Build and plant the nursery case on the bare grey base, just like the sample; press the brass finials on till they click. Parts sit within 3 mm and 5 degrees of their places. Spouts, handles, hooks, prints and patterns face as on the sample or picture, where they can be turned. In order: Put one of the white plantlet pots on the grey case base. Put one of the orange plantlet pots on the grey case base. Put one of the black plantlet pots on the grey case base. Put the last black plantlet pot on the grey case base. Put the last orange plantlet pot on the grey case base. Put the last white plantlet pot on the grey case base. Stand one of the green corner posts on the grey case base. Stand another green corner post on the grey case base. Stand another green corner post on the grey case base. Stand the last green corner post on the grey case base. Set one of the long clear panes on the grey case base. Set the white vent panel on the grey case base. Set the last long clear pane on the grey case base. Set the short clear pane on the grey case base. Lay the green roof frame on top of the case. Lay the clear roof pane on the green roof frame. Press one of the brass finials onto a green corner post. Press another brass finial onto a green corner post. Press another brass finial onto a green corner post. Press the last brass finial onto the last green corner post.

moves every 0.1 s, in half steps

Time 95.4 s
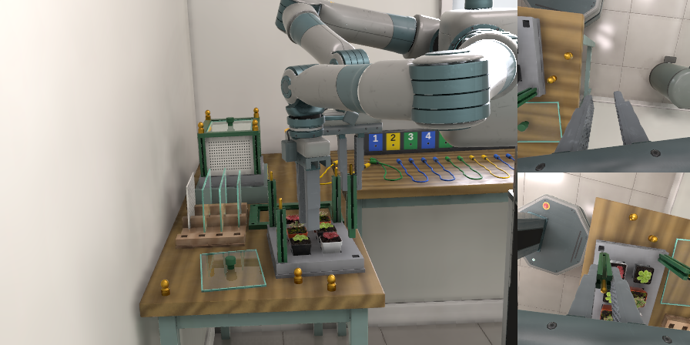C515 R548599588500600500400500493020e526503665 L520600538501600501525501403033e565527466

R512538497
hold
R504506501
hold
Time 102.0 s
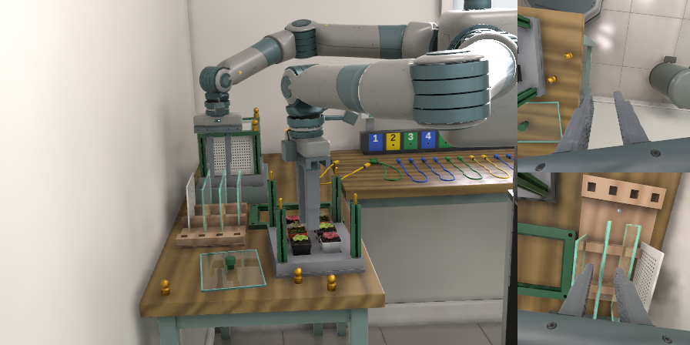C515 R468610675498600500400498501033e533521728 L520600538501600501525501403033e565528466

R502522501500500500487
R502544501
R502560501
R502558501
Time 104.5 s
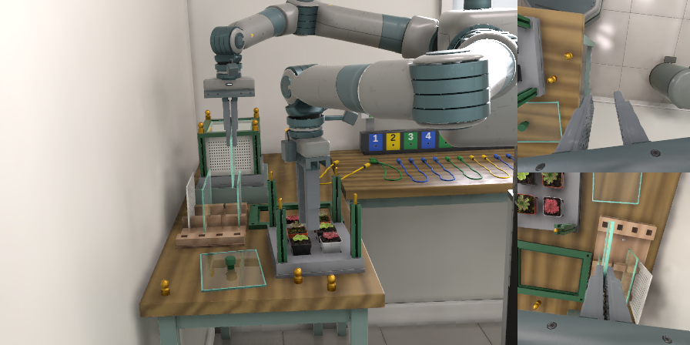C515 R479583654498600500400498498003e533504722 L520600538501600501525501403033e565528466

R565456386
R567462383500496498500
R567464383
R567464383500496500500
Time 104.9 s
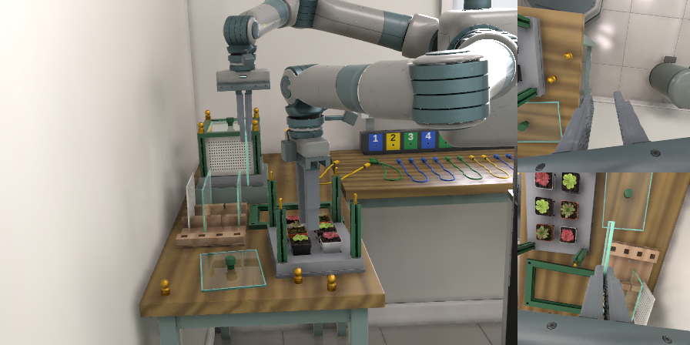C515 R489577635499600500400499496003e530498711 L519600538501600501525501403033e565528466

R569464383
R568468381500496500500
R567474383
R562484391500496498500
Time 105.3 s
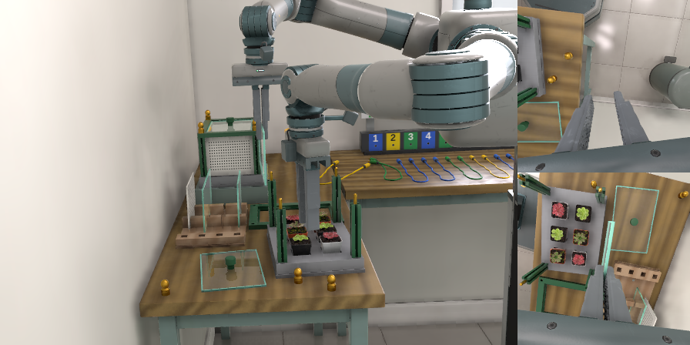C515 R500573616499600501400499494003e529494698 L520600538501600501525501403033e565528466

R553498411
R538512437
R522518464
R513514485
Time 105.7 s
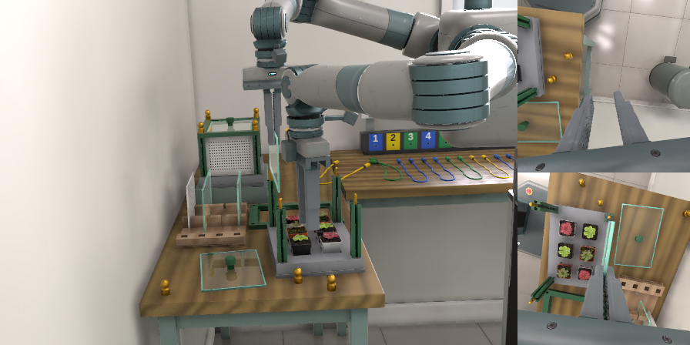C515 R506574606500600501400500493003e527494688 L520600538501600501525501403033e565528466

hold
hold
hold
hold
R502512501e498504492
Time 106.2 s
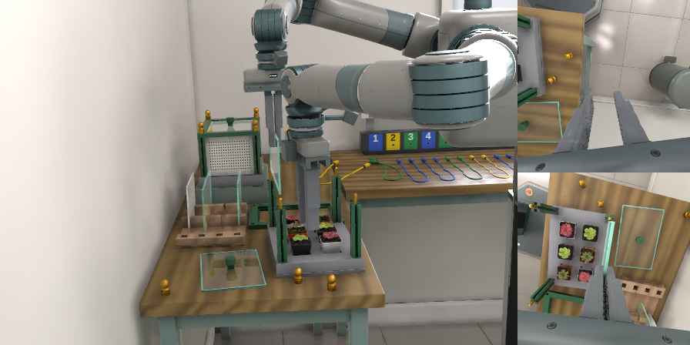C515 R506575606500600500400500493003e527495687 L520600538501600501525501403033e565528466

R502528500
R502540501
R502540501
R502536501
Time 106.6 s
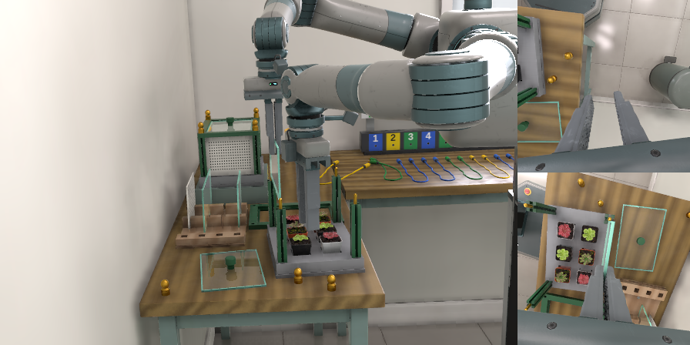C515 R506579605500600500400500493003e526497687 L520600538501600501525501403033e565528466

R502534501
R502542501
R503554503
R503574503
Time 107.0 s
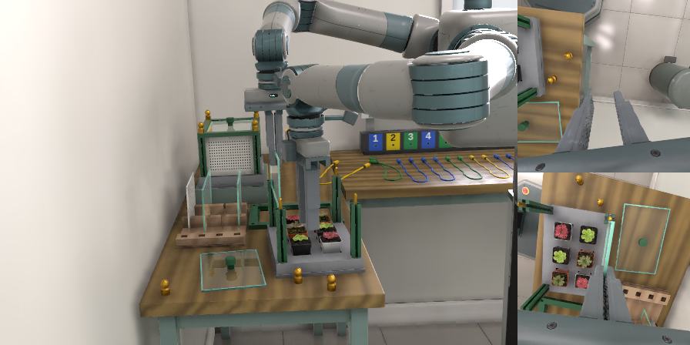C515 R506587605500600500400500493003e525501686 L520600538501600501525501403033e565528466

R503590503
R502600501
R502600501
R502588501
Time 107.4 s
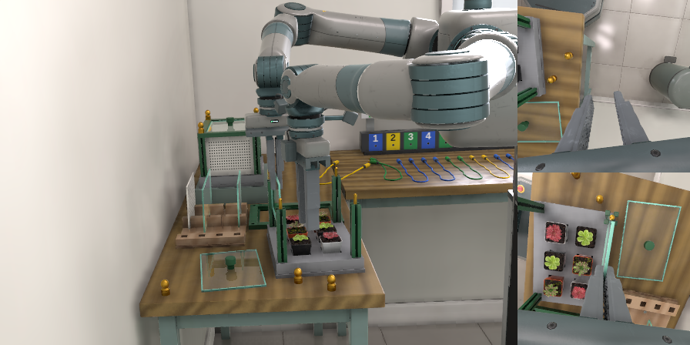C515 R506602605500600500400500493003e523510685 L519600538501600501525501403033e565528466

R502572501
R503552503
R503538503e497520488
Re498512492
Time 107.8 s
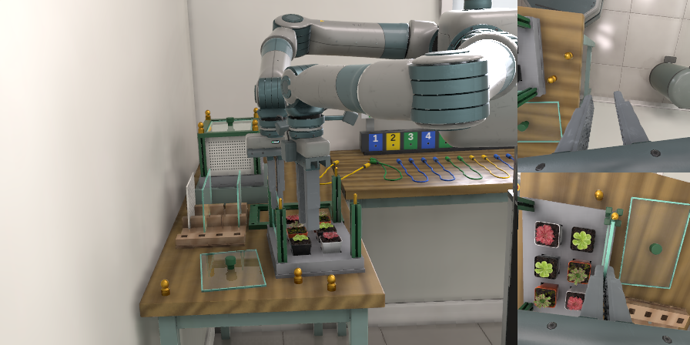C515 R506613605500600500400500493003e522517684 L520600538501600501525501403033e565528466

R502508501
hold
hold
hold
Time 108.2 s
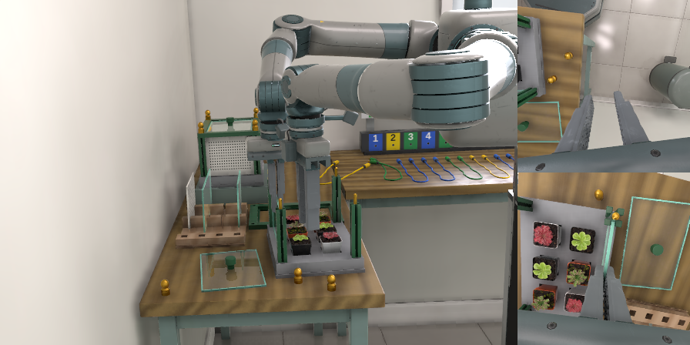C515 R506614605500600500400500493003e522517684 L520600538501600501525501403033e565527466

R502500501500500500517
hold
hold
hold
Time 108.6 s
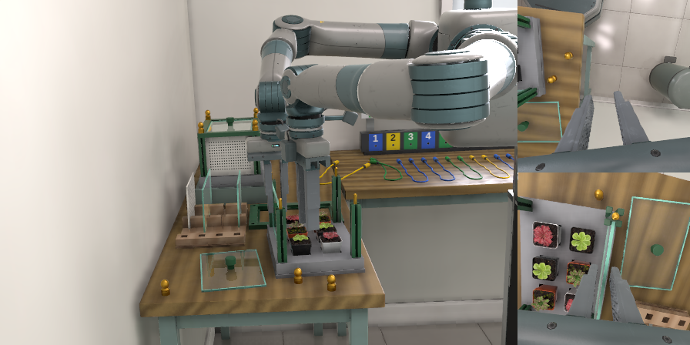C515 R506614605500600500400500493020e522517684 L520600538501600501525501403033e565527466

R502484501
R502462501
R496438511
R484424527500502500500
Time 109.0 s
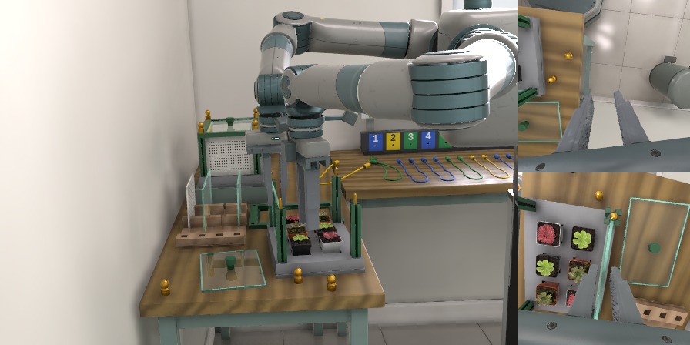C515 R505609606500600500400500493020e522515684 L520600538501600501525501403033e565527466

R465432552
R443456581500504500500
R426482604
R418498614
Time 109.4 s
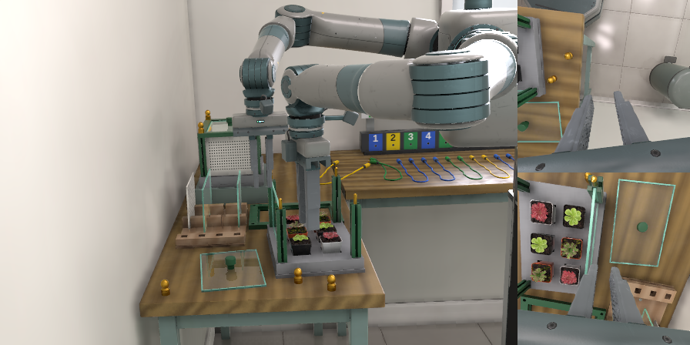C515 R496602618500600500400500495020e524510693 L520600538501600501525501403033e565527466

R415506619500502502500
R415508619500504502500e512514567
R415508619
R415508619500504502500
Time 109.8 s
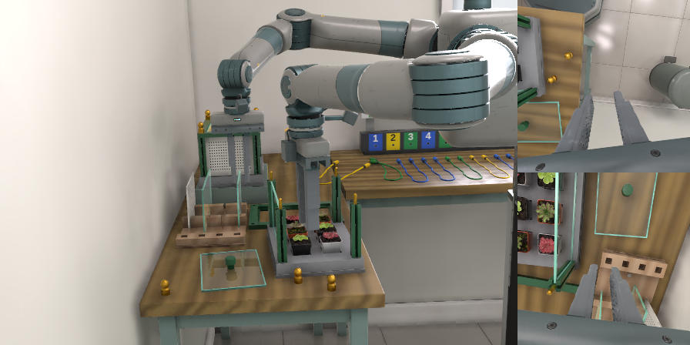C515 R482603636499600500400499496020e525513705 L520600538501600501525501403033e565528466

R415508619
R413510619499504502500
R415510619
R413510619
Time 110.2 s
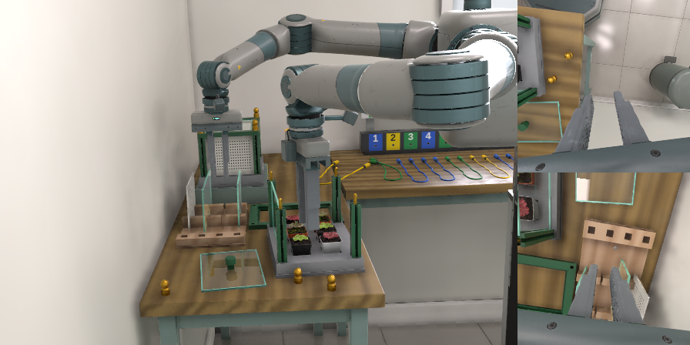C515 R469605652499600500400499498020e527517713 L520600538501600501525501403033e565528466

R415508619501504504500
R415508617
R418510614
R421510609500502502500
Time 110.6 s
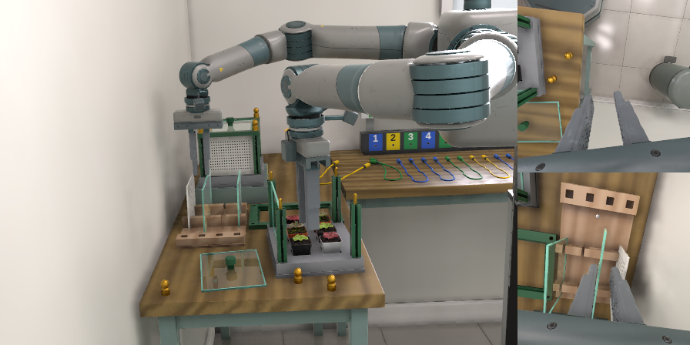C515 R455606670498600500400498500020e527521716 L520600538501600501525501403033e565528466

R434516594500502502500
R451518569
R471518544
R487512522
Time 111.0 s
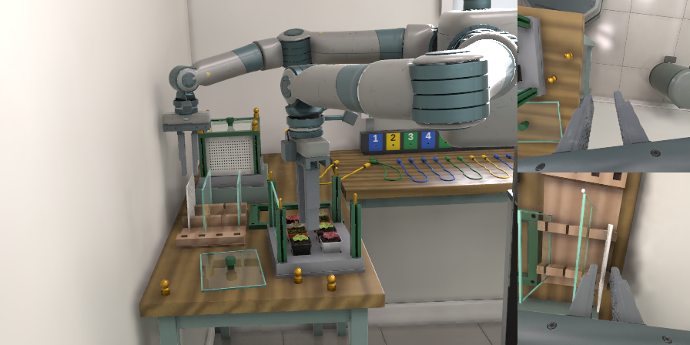C515 R446610683498600499400498500020e526527713 L519600538501600501525501403033e565528466

hold
hold
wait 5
R504496499
hold
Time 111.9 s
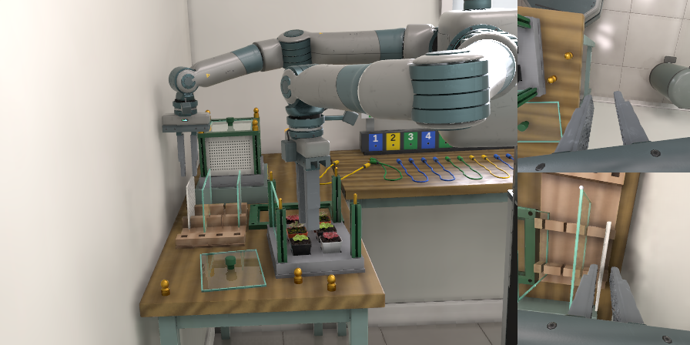C515 R445610684498600500400498500020e526527712 L520600538501600501525501403033e565528466

hold
hold
hold
R505522505500502500500
R506544507
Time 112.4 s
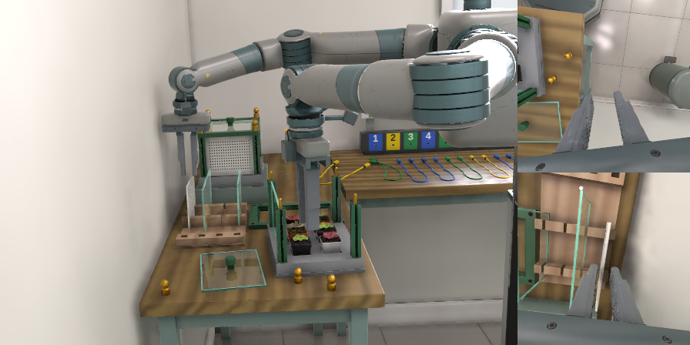C515 R445610684497600500400497501020e526528712 L520600538501600501525501403033e565528466

R506560507
R503558505
R503540503
hold
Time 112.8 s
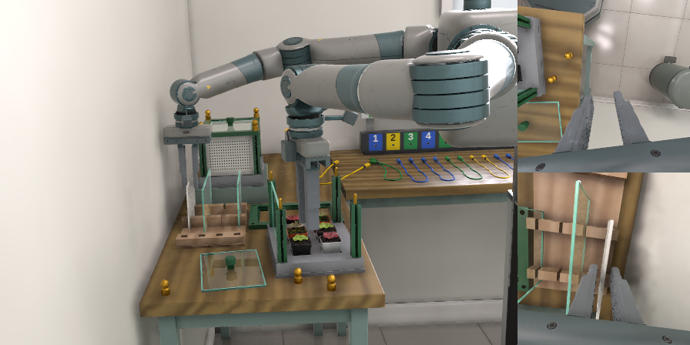C515 R445620684498600500400498501020e526533711 L519600538501600501525501403033e565528466

hold
hold
hold
hold
R502498501500500500480
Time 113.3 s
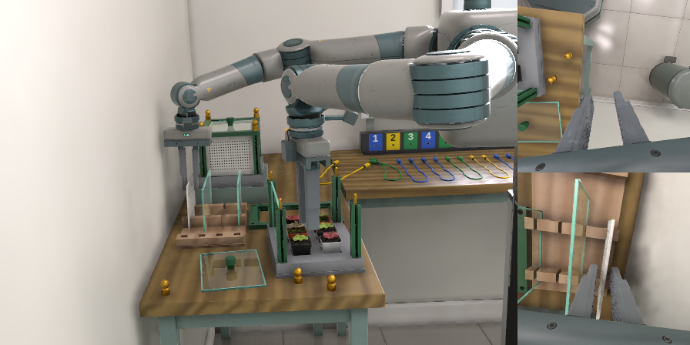C515 R445621684498600500400498501020e526534711 L520600538501600501525501403033e565528466

hold
hold
hold
R504484501
R504462501
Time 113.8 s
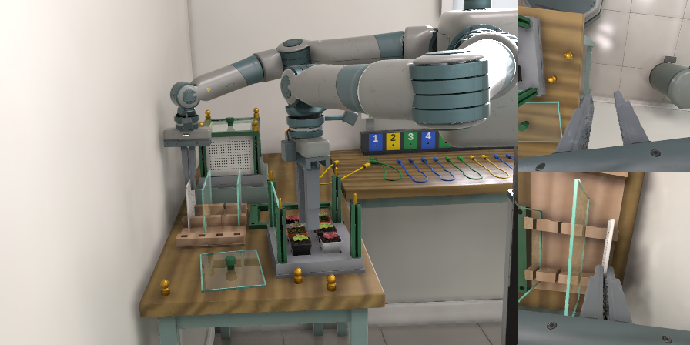C515 R445621684498600500400498501003e526534711 L520600538501600501525501403033e565528466

R504428501
R506396501
R506372501e505426505
R505358503
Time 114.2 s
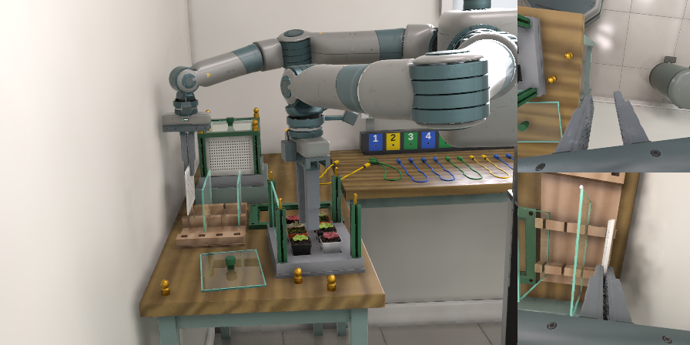C515 R445607684498600500400498501003e527526714 L520600538501600501525501403033e565528466

R513358493500504500500
R527368475500512500500
R547392448500522500500
R568420424500534500500
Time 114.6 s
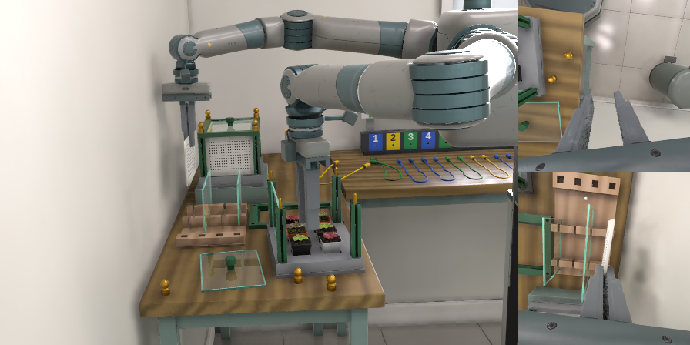C515 R448587681497600500400497506003e528512715 L519600538501600501525501403033e565528466

R582444406498542499500
R593458398498546499500
R596464393498548499500e508450490
R597466390498548499500e506450480
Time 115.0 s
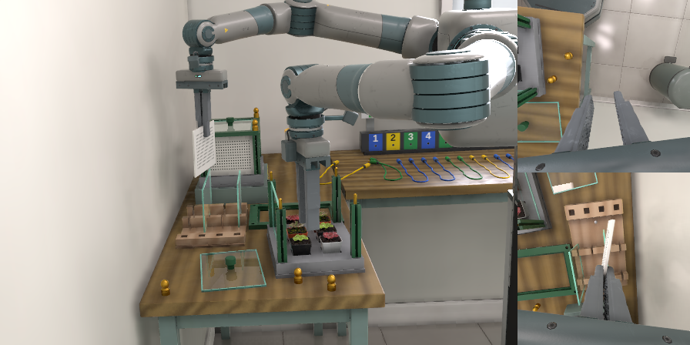C515 R461579666497600501405497530003e531503717 L520600538501600501525501403033e565528466

R597466390498548499500e503448470
R597466388498548499500
R596466393498546499500
R590472396500546498500
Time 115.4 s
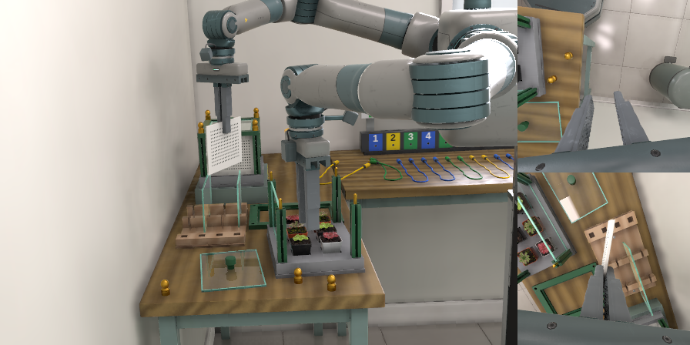C515 R476574648498600501415498553003e532494713 L520600538501600501525501403033e565527466

R589478399498546499500
R589486399498548499500
R591492398498548499500
R592496396500548498500e499466428
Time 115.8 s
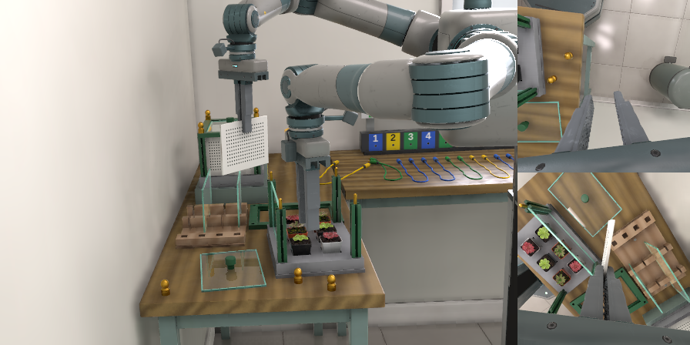C515 R490571632498600500432498573003e532488705 L520600538501600501525501403033e565527466

R592498396500546498500e499464420
R594498393500546498500
R595498391500546498500
R597498388498548499500
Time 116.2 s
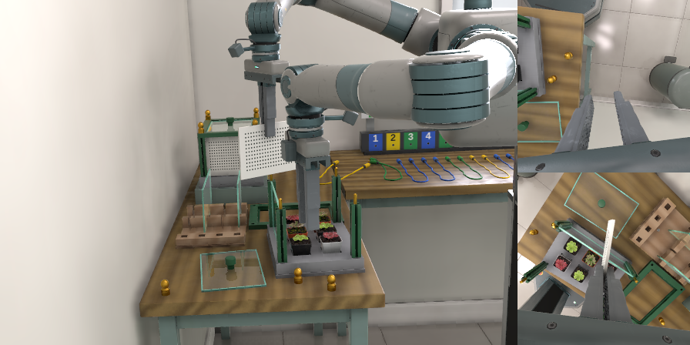C515 R504571615499600501452499588003e533482692 L520600538501600501525501403033e565527466

R597498388498548499500
R599498388498546500500
R594498393500544500500
R586502403500542500500
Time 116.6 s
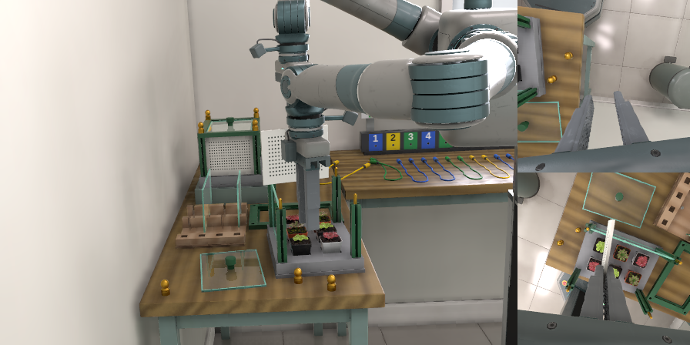C515 R519571597499600501476499597003e535476676 L520600538501600501525501403033e565527466

R570508424500536498500
R548520450500526498500
R528524473
hold
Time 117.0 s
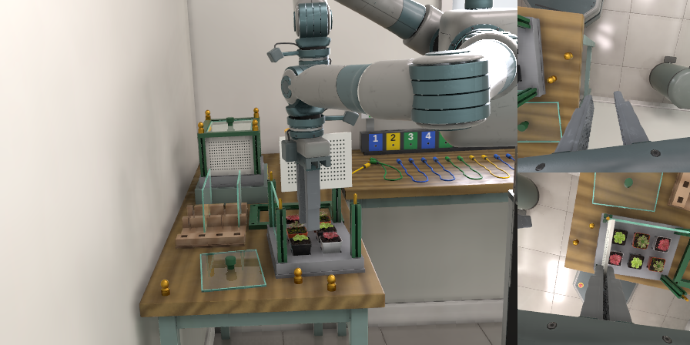C515 R528573587500600501492499600003e537475665 L520600538501600501525501403033e565527466

R506508499498502500500
hold
hold
hold
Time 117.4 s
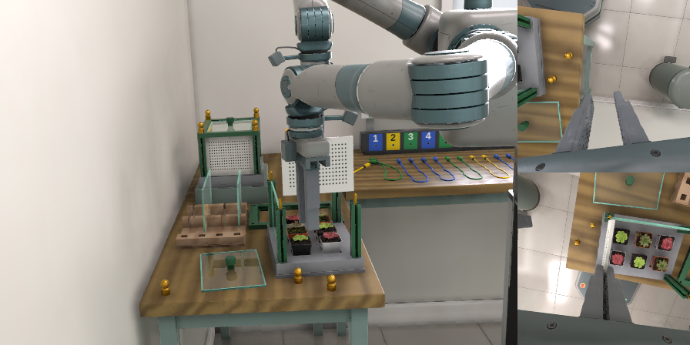C515 R529575586500600500493500600003e537475665 L520600538501600501525501403033e565527466

R502514501
R500532502
R500544502500500502500
R500544502
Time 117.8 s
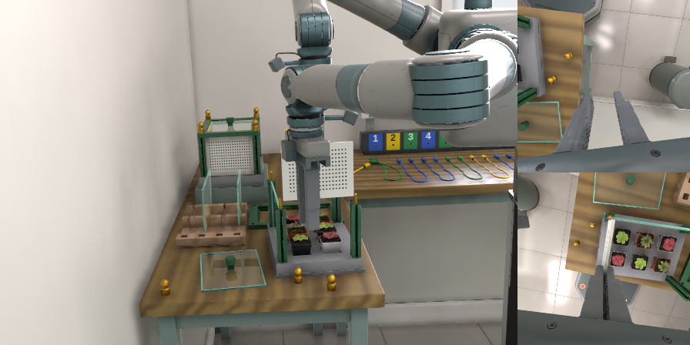C515 R529579586500600500494500600003e536477664 L520600538501600501525501403033e565527466

R502542501e494518483
R504546501e492522483
R502562501e487534480
R503582503e482548478
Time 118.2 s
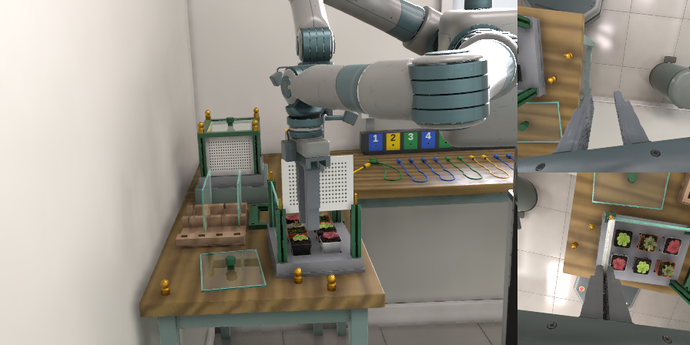C515 R529587586500600500494500600003e535480661 L520600538501600501525501403033e565527466

R501602504e477560475
R503612503e470580478
R502606501e466592488
R503592503e467596498
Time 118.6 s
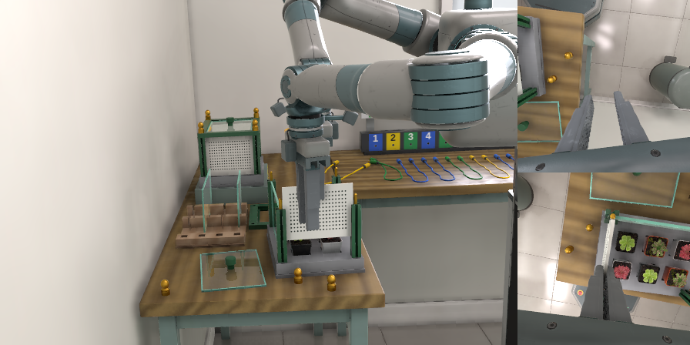C515 R528604586500600501493499600003e531491658 L519600538501600501525501403033e565527466

R503570503e472584505
R503548503e479566507
R502526501
hold
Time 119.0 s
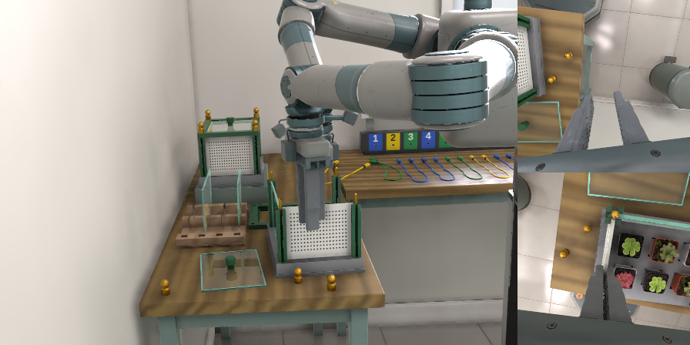C515 R528613586500600500494500600003e527502659 L519600538501600501525501403033e565528466

R502502501
hold
hold
R502500501500500500517
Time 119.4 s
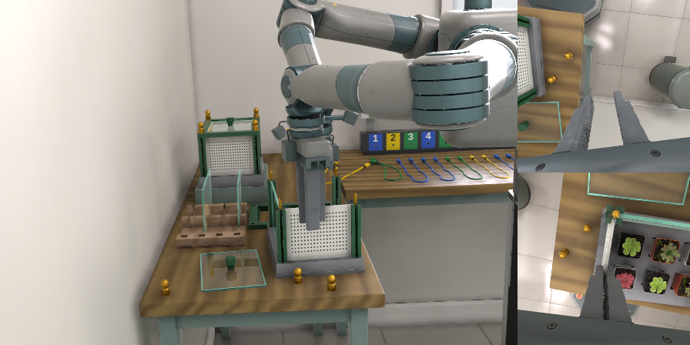C515 R528614586500600500493500600009e527503659 L520600538501600501525501403033e565528466

hold
hold
hold
R502484501
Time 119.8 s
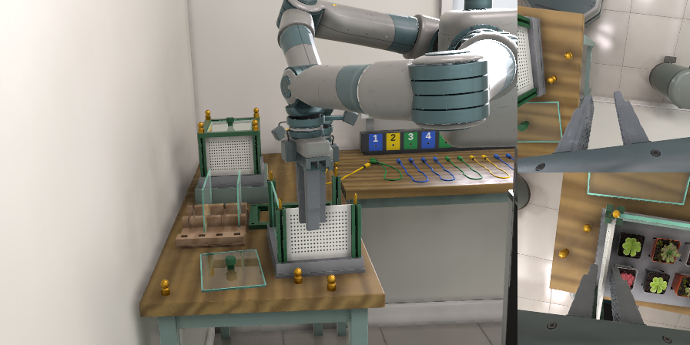C515 R528614586500600501493499600020e527503659 L520600538501600501525501403033e565528466

R502460501
R496438509500496500500
R487426524500486500500
R468434547500476500500
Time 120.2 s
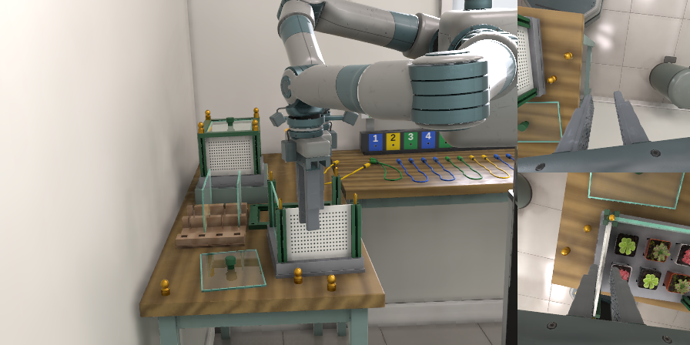C515 R527605587500600500490500599020e528499662 L520600538501600501525501403033e565528466

R446456575500466500500
R427476598500458500500
R417492608500452500500
R416496613500450500500
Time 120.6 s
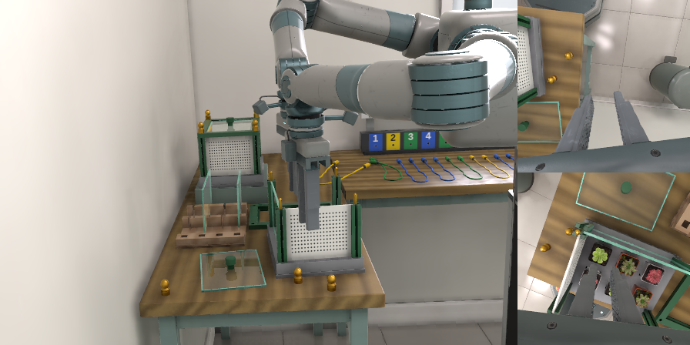C515 R515601602500600500468500595020e526498676 L519600538501600501525501403033e565528466

R417498610500448502500
R417498610500448502500
R417498610500448502500
R417500610500448500500
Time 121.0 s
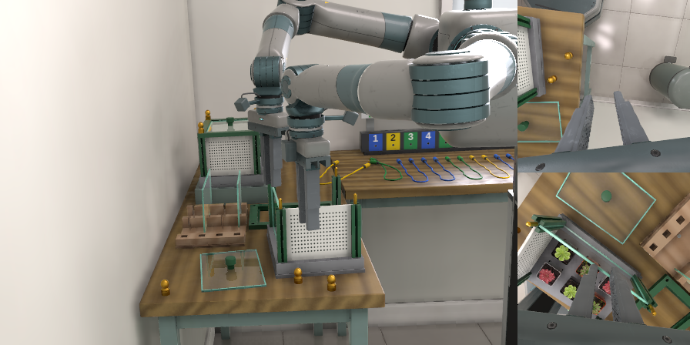C515 R502601619499600500442500582020e526502693 L520600538501600501525501403033e565528466

R417504610500448500500e506528577
R415506611500448502500
R417508610500448502500
R417510610500448502500
